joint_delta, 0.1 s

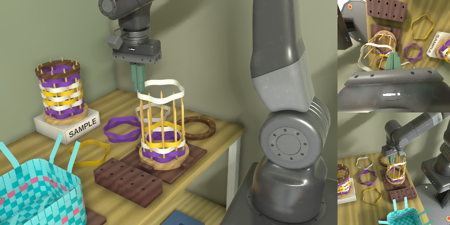R joints 1 19 97 0 64 85, 457 -70 217, 0 0 -100, 100 8 0, 0. Torso joints 462. Camera -23 680 613, 41 -78 -47, -89 -45 -4

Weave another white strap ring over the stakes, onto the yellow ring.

R494500508503492505500
